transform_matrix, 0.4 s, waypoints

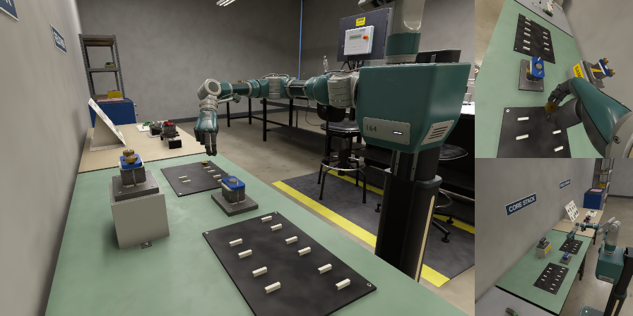R 449 -380 130, -1 -1 -100, 52 86 -1, 19, tips 16 29 124, 24 64 125, 6 62 125, -10 43 56, -22 42 51. Base. Camera 780 460 390, -43 -85 -31, -89 46 -3
matrix: -0.857 0.515 -0.012 0.449 0.515 0.857 -0.005 -0.380 0.008 -0.011 -1.000 0.130; gripper: 0.019; thumb: 0.016 0.029 0.124; index: 0.024 0.064 0.125; middle: 0.006 0.062 0.125; ring: -0.010 0.043 0.056; little: -0.022 0.042 0.051
base: 0.000 0.000 0.000

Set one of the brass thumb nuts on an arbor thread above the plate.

matrix: -1.000 -0.016 -0.015 0.451 -0.015 1.000 -0.004 -0.320 0.015 -0.004 -1.000 0.129; gripper: 0.004; thumb: 0.015 0.038 0.122; index: 0.022 0.060 0.124; middle: 0.006 0.057 0.123; ring: -0.011 0.043 0.056; little: -0.021 0.041 0.051
